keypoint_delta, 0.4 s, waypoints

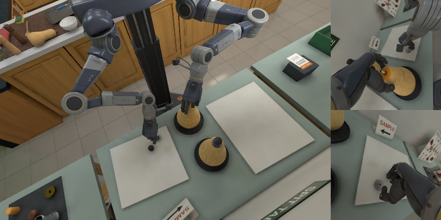R -166 816 291, 0 100 -2, -6 -2 -100, 15, tips 17 26 106, 17 68 107, 6 44 74, -10 40 66, -21 39 59. L 18 659 391, -5 100 1, 36 1 93, 70, tips 15 -4 124, 24 -89 125, 6 -89 125, -10 -40 66, -21 -39 60. Base. Camera 866, -12 87 48, 99 14 0

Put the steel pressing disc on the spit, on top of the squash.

R501535500499501504499501495t500500499i500500500m500500500r500500500l499500500 L500500500498500496502500504t500500500i500501500m500500500r500500500l500499500 B500500500
